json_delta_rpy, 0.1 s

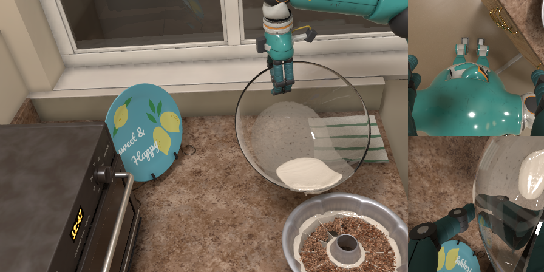R 299 -662 1176, 0 0 -100, 45 89 0, 0, tips 0 -6 144, 12 8 146, -12 8 146. L 303 -25 1296, 0 0 -100, 0 -100 0, 126, tips 0 75 145, 12 -74 147, -12 -74 147. Camera 905 -98 1778, -42 -62 -66, -76 64 -11

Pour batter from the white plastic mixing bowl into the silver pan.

{}
